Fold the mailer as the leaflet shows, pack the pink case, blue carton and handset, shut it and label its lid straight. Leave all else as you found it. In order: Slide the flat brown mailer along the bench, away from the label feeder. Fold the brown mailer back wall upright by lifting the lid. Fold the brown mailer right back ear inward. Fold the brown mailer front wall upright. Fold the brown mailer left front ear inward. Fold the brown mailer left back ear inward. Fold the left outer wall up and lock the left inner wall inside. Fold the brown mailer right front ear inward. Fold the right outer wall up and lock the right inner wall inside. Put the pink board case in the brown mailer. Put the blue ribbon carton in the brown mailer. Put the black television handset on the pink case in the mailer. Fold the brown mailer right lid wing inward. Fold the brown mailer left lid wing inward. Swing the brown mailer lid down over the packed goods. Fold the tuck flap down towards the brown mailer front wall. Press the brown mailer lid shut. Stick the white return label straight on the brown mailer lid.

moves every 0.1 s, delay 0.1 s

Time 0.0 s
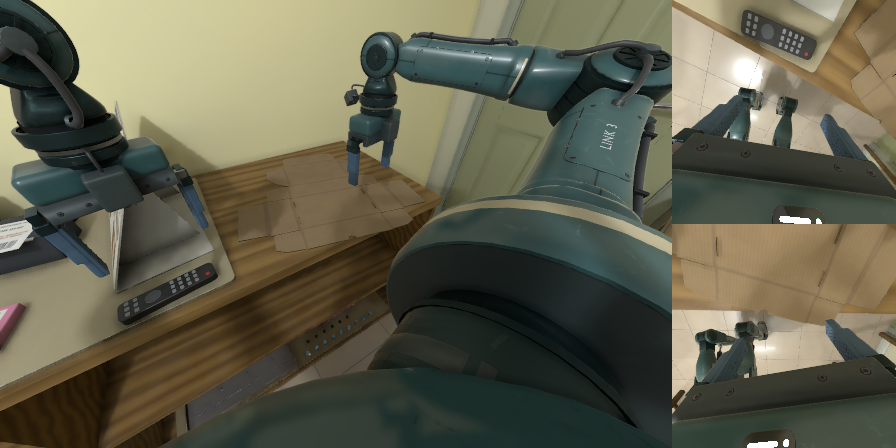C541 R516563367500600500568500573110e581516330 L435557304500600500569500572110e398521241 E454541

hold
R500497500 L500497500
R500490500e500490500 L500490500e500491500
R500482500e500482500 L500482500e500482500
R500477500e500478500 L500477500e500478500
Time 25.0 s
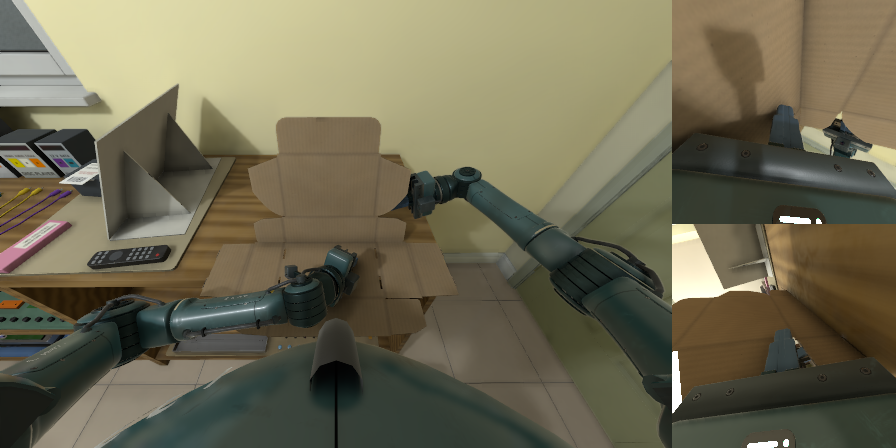C545 R523592355405525482524597505000e595574293 L507614333542552575529414543000e411594283 E500545

R500503467502501485500 L500512497497498501500
R500507469502502485500 L500510496497495500500e508512492
R500510473502502487500 L500510496497494500500e511515489
R500511477502501490500 L500509496497495500500e510514488
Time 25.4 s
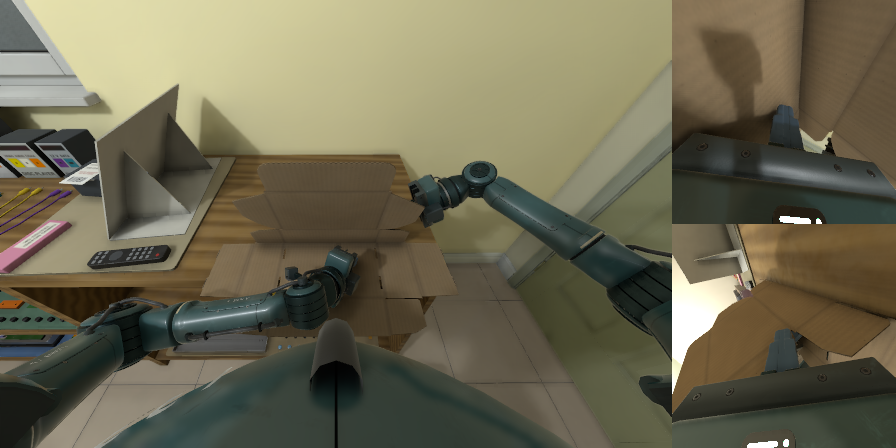C545 R523593340414548486548588508000e609569282 L507614333539550577525414544000e413598280 E500545

R500511482501501492500 L501508496497495500500e511512489
R500509486500501495500 L501507496497494500500e511512489
R500506492500500498500 L500507496497495500500e510511489
L500506497498496500500e508509490
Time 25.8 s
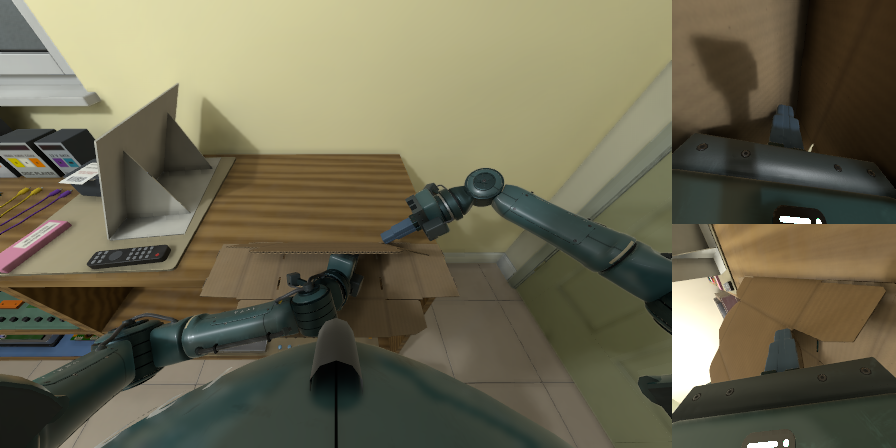C545 R523597333419557489557582508000e613568279 L508614332534550580521413545000e417601276 E500545

L500506498498498500500
hold
hold
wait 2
R500500502
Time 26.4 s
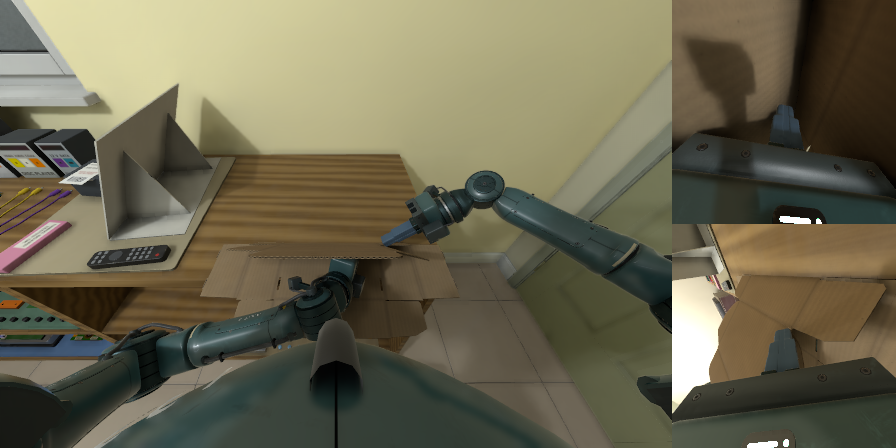C545 R523597332419557489557582509000e613568278 L508614332532550581518413546000e419604274 E500545

R500496508499499503500
R500491517499498507500
R500488527498498512500
R499487533497497516500
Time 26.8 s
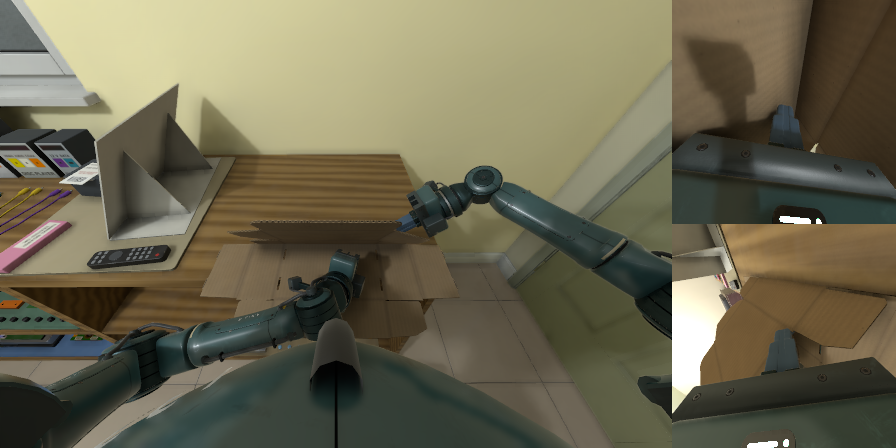C545 R523594337415551486550586508000e611569281 L508614332532550581518413546000e419604274 E500545

R499492537497496517500e470509525
R499497538497497517500
R500504536497502516500
R500509532498507513500
